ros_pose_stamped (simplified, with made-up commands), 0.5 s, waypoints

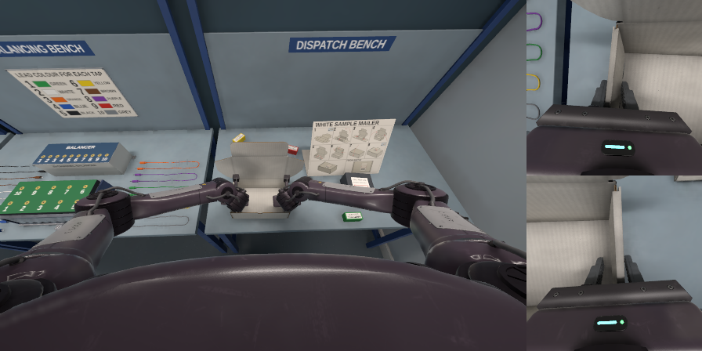R 455 -121 26, 38 -11 -92, 0 -99 12, 38. L 470 126 36, 44 22 -87, 0 -97 -24, 25. Base. Camera 124 -2 792, 53 -2 -85, -3 -100 0
right_pose: {position: {x: 0.4551, y: -0.1205, z: 0.0255}, orientation: {x: 0.979, y: 0.010, z: 0.193, w: 0.058}}
right_gripper: {position: 0.0382}
left_pose: {position: {x: 0.4705, y: 0.1264, z: 0.0360}, orientation: {x: -0.967, y: 0.026, z: -0.224, w: 0.120}}
left_gripper: {position: 0.0250}
base: {forward: 0.0000, left: 0.0000, turn_left: 0.000}

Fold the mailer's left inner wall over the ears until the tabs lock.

right_pose: {position: {x: 0.4550, y: -0.1208, z: 0.0253}, orientation: {x: 0.979, y: 0.010, z: 0.193, w: 0.059}}
left_pose: {position: {x: 0.4699, y: 0.1314, z: 0.0117}, orientation: {x: -0.965, y: 0.026, z: -0.224, w: 0.130}}
left_gripper: {position: 0.0409}
